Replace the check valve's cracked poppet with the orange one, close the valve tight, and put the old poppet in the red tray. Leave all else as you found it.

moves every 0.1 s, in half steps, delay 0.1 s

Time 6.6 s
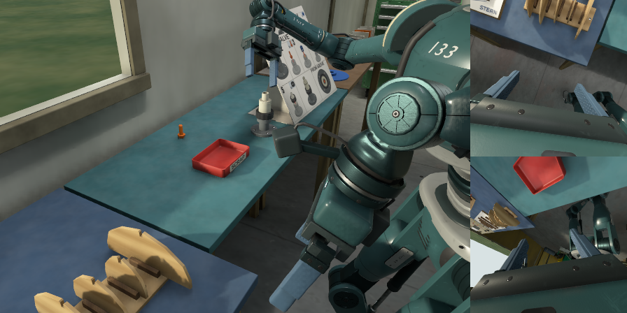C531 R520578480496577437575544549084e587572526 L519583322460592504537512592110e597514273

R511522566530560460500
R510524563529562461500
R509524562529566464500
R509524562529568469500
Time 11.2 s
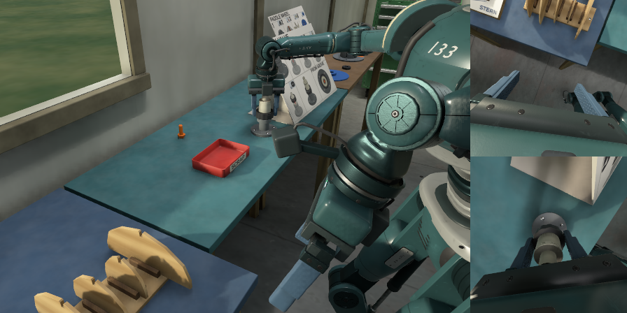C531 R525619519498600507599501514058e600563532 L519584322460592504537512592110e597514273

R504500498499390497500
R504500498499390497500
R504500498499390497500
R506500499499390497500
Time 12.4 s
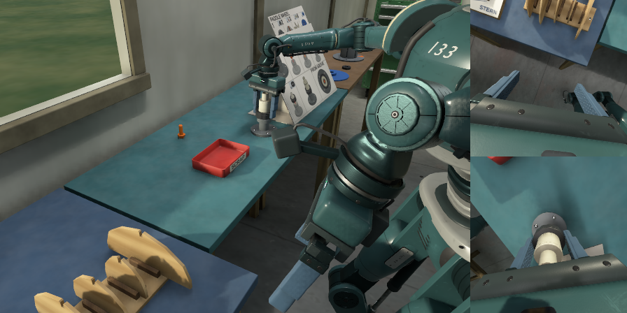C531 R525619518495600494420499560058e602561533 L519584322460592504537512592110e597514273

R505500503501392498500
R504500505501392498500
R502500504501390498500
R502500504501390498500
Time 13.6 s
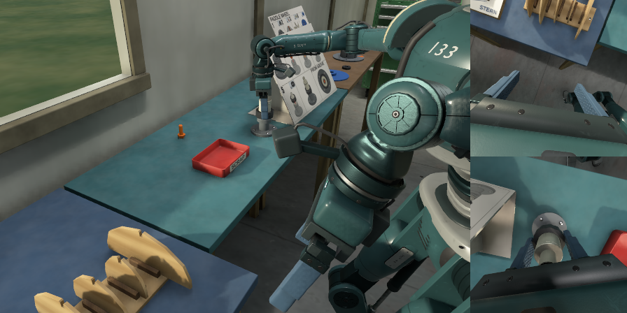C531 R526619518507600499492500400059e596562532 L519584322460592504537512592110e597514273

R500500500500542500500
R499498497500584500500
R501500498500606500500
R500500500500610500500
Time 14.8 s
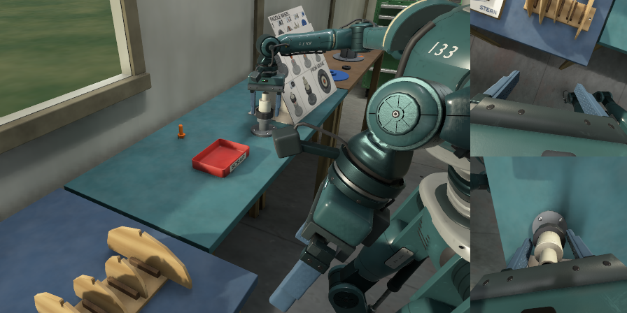C531 R526619518498600494406500534068e601561533 L519584322460592504537512592110e597514273

R500500500500612500500
R499500502502610501500
R500500500502610501500
R500500500500610500500
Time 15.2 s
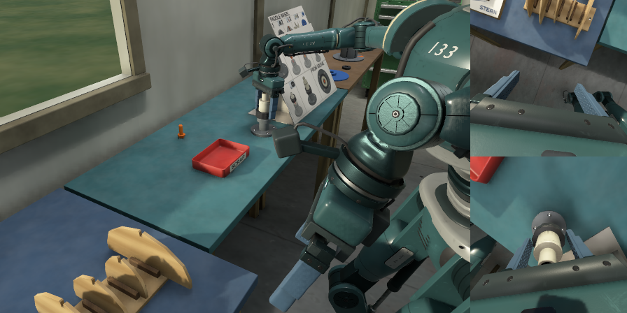C531 R526619518493600498467500595068e603560533 L519584322460592504537512592110e597514273

R500500500500610500500
R500500500500610500500e496500500
R500500500500612500500
R499500502500612500500
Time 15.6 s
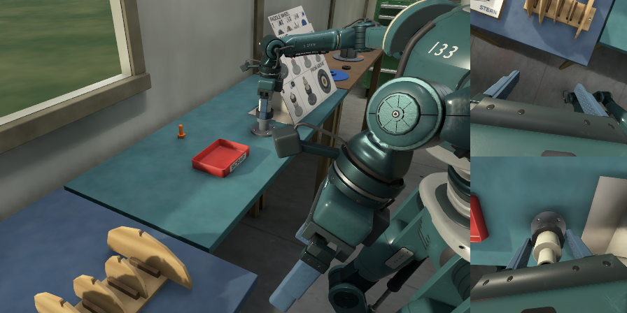C531 R526619518493600502535500594068e603561533 L519583322460592504537512592110e597514273

R499500502501610498500
R500500500501610498500
R500500500502612501500
R502500501502612501500
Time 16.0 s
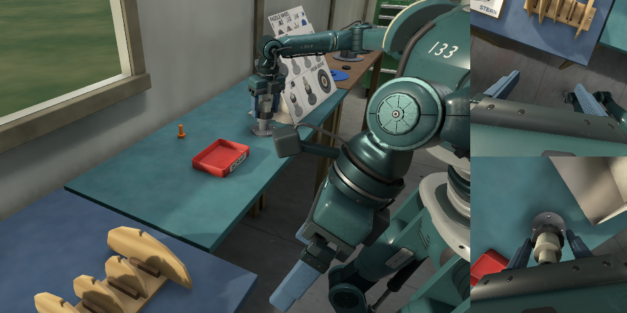C531 R526619519498600506595500531068e600563532 L519584322460592504537512592110e597514273

R501500498500610500500
R501500498501610498500
R500500500501610498500
R500500500502606501500
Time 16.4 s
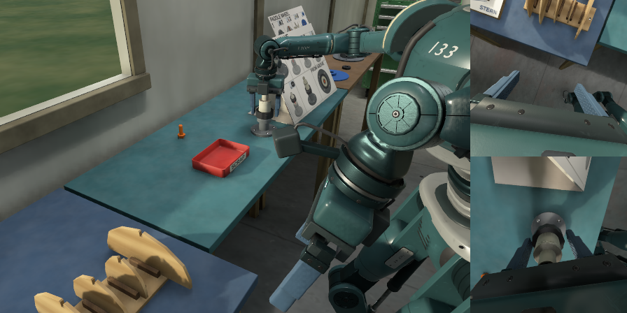C531 R526619518503600506589500454068e597566531 L519584322460592504537512592110e597514273

R502502501502580501500
R500500500500550500480
R498500499500524500500
R500500500500510500500
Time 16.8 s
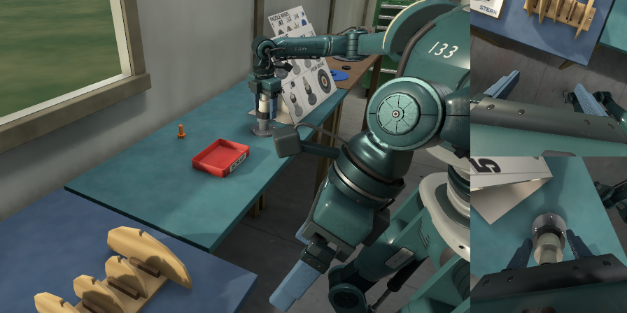C531 R526619519506600504558500418065e597567531 L519583322460592504537512592110e597514273

R500500500
hold
hold
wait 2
R500500500500456500500
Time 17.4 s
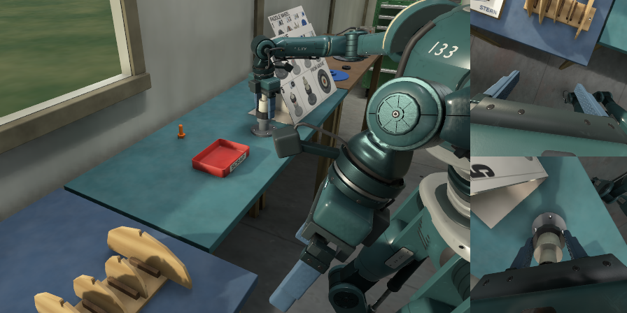C531 R526619518506600504554500416058e596567531 L519584322460592504537512592110e597514273

R500500500500412500500
R500500500498390499500
R500500500498388499500
R500500500498388499500
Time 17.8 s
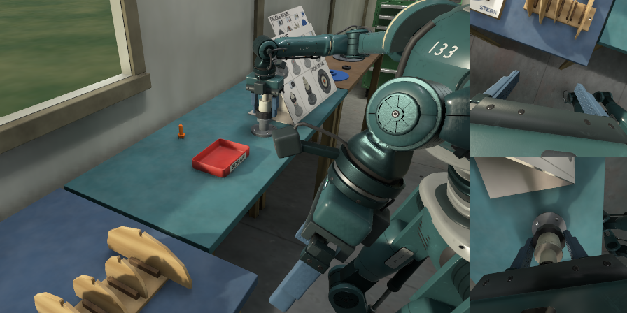C531 R526619519503600507592500460058e597566531 L519584322460592504537512592110e597514273

R501500498498390499500
R501500498498390499500
R501500498498388499500
R503500499498388499500
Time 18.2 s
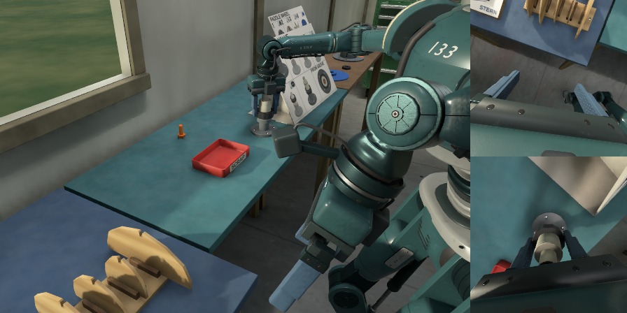C531 R525618519497600507593500537058e600563532 L519584322460592504537512592110e597514273

R503500499498390499500
R503500499498390496500
R503500499498388496500
R504500500499388497500
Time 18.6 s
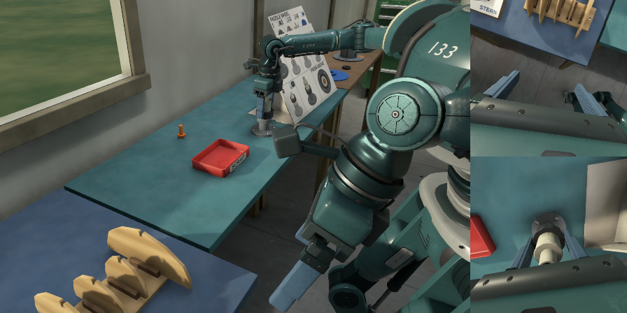C531 R525618518493600503538500592058e602561533 L519584322460592504537512592110e597514273

R504500500498390499500
R504500500499390497500e499490502
R504500500499390497500
R504500500499388497500
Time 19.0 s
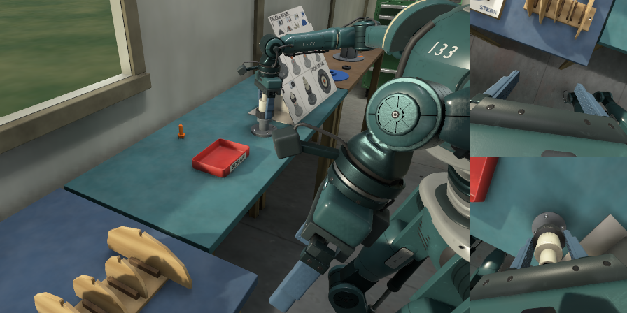C531 R525618518493600498461499592058e603560533 L519584322460592504537512592110e597514273

R505500503499388497500
R505500503499390497500
R505500503499390497500
R505500503499390497500
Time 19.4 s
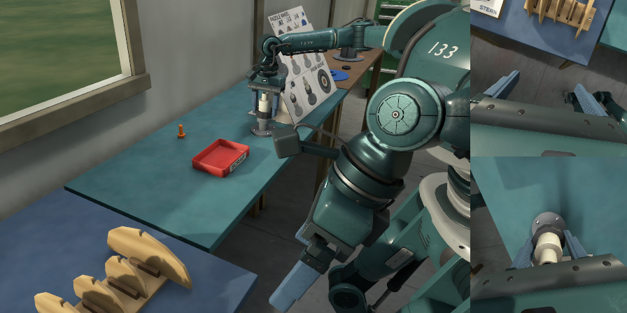C531 R525618518496600494407499537058e602560533 L519584322460592504537512592110e597514273

R502500504499388497500
R502500504499388497500
R502500504499390497500
R502500504501390498500
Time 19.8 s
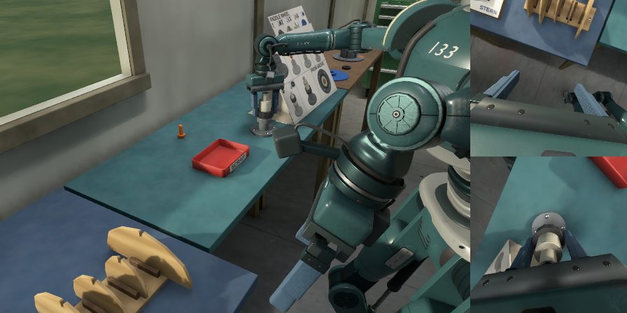C531 R526618518502600493409499459058e599561532 L519584322460592504537512592110e597514273

R502500504501390498500
R502500504501390498500
R501500503501394498500
R501500503501422498500
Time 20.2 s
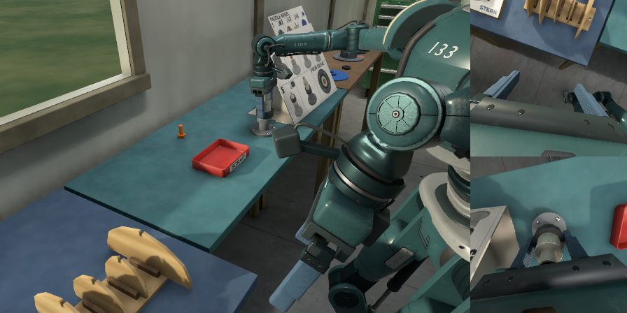C531 R526618518506600497465499407058e597562532 L519584322460592504537512592110e597514273

R501500503501454498510
R501500503501478498500
R500500500501498498500
R498500499500542500500
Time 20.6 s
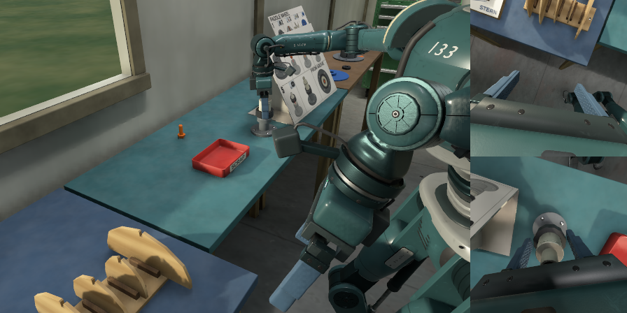C531 R526618519507600499494500400068e596563532 L519583322460592504537512592110e597514273

R498500499502584501500
R500500500502606501500
R501500498500610500500
R501500498500610500500
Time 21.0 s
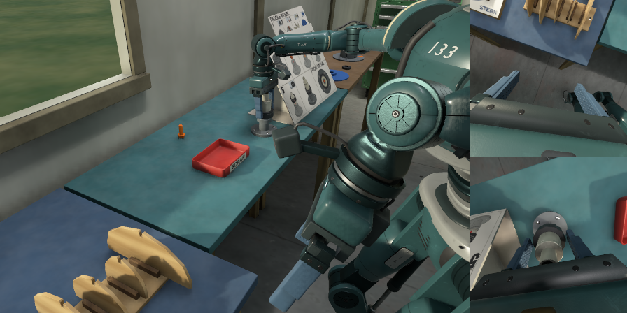C531 R526618518505600496440500420068e597563532 L519584322460592504537512592110e597514273

R500500500500610500500
R499500502500610500500
R498500499500612500500
R498500499500612500500
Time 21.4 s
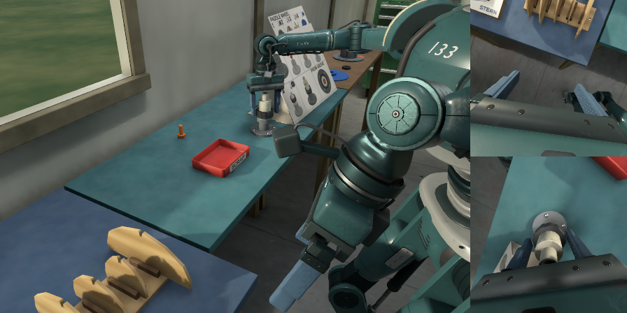C531 R526618518501600493401500486068e599562532 L519584322460592504537512592110e597514273

R500500500502610501500
R502500501502610501500
R500500500500610500500
R497500501500610500500e508490503
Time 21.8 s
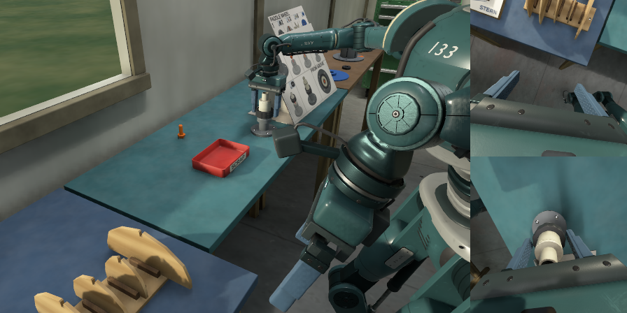C531 R526618518495600495420500560068e602561533 L519583322460592504537512592110e597514273

R499500502500610500500
R500500500500612500500
R501500498500612500500
R500500500503610499500
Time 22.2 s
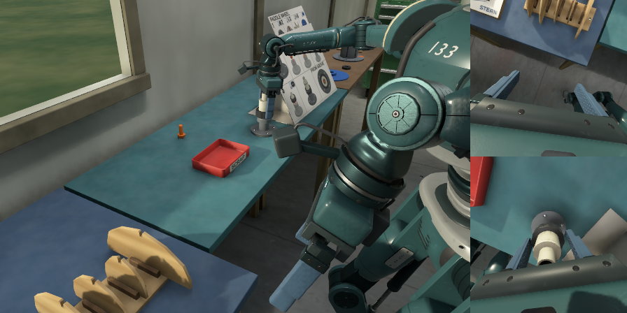C531 R526618518493600499497500600068e603560533 L519584322460592504537512592110e597514273

R500500500503610499500
R500500500500610500500
R500500500500612500500
R501500503500612500500
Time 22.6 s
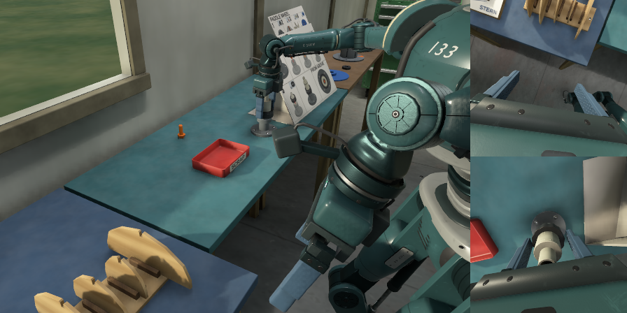C531 R526618519495600505569500572068e602561533 L519584322460592504537512592110e597514273

R500500500502610501500
R500500500502610501500
R500500500500610500500
R500500500500612500500
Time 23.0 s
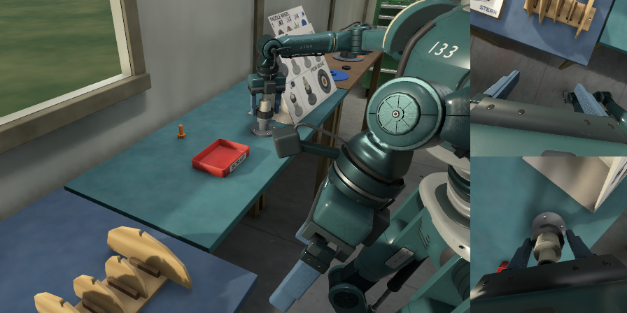C531 R526618519499600507599501512068e600563532 L519584322460592504537512592110e597514273

R502500501501612498500
R500500500501610498500e488504497
R501500498500604500500
R500500500502580501500
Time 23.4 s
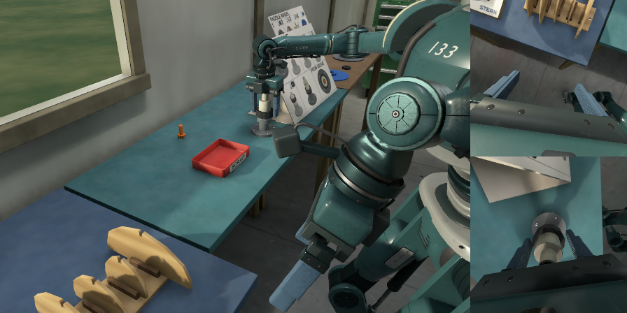C531 R526618519505600505578500438068e597565531 L519584322460592504537512592110e597514273

R500502500500550500480
R500500500500524500500
R500500500500510500500
hold
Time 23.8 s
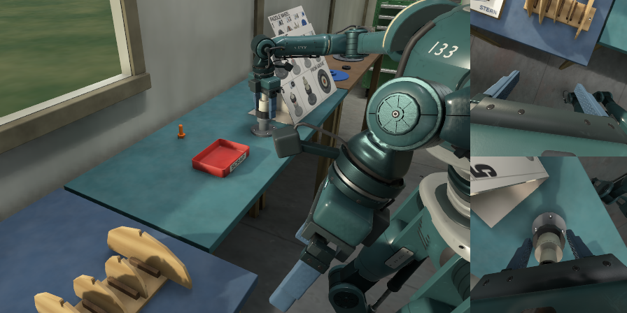C531 R526618519506600504554500416068e596566531 L519584322460592504537512592110e597514273

R500500500
hold
hold
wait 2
R500500500500456500500
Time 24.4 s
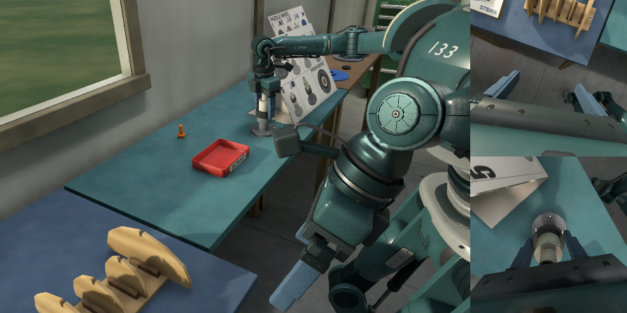C531 R526618519506600504554500416058e596566531 L519584322460592504537512592110e597514273

R500500500500412500500
R500498500500390500500
R500498500498390499500
R501498498498388499500
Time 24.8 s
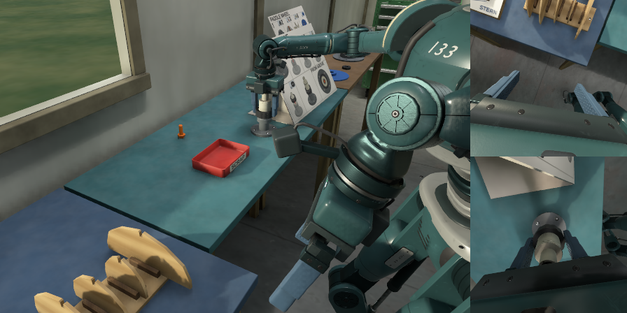C531 R526618519503600507592500460058e597565531 L519584322460592504537512592110e597514273

R501498498498388499500
R501498498498388499500
R501500498498390499500
R503500499498390499500
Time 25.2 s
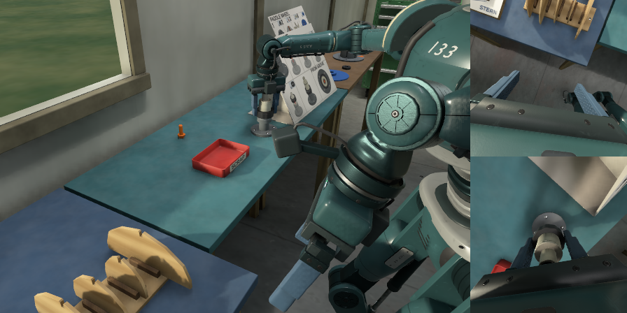C531 R525618519497600507593500538058e600563532 L519584322460592504537512592110e597514273

R504500498498388499500
R504500498499388497500
R504500498499388497500
R506500499499390497500
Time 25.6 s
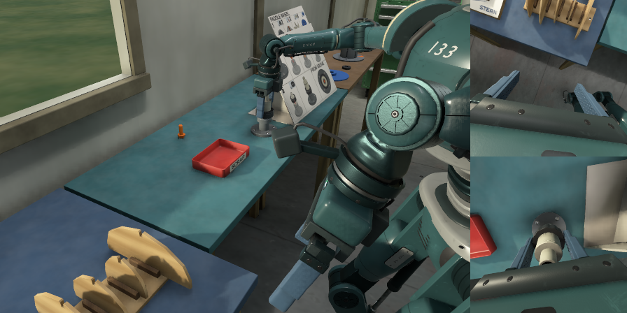C531 R525618518493600503538500592058e602561533 L519584322460592504537512592110e597514273

R504500500499390497500
R504500500499388497500
R506500501499388497500
R506500501499390497500
